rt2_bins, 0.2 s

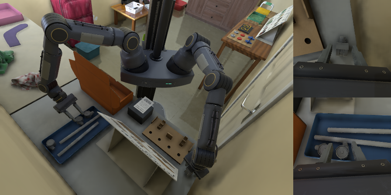R 334 -462 67, 41 61 -68, 83 -56 0, 47. L 641 131 46, -7 15 -99, 88 47 1, 50. Base. Camera 857 -229 868, -63 16 -76, 9 99 13

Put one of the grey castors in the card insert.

0 128 128 128 128 128 128 147 128 128 113 128 128 128 139 128 128 128
